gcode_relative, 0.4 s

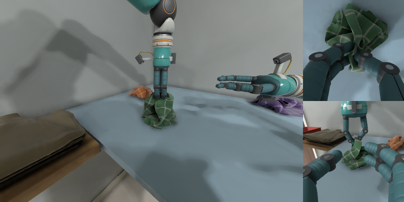R 529 -153 105, 0 100 -1, 100 0 -1, 35, tips 0 -27 145, 12 25 147, -12 25 147. L 536 42 60, 0 -1 -100, 100 0 0, 0, tips 0 6 146, 12 -5 147, -12 -5 148. Base. Head 10 22. Camera 193 16 173, 91 16 -38, 17 -98 0

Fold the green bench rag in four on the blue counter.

T1 G91 G1 X0.0 Y0.0 Z0.0 A0.0 B0.0 C0.0 S35.4
T2 G91 G1 X1.5 Y0.3 Z65.0
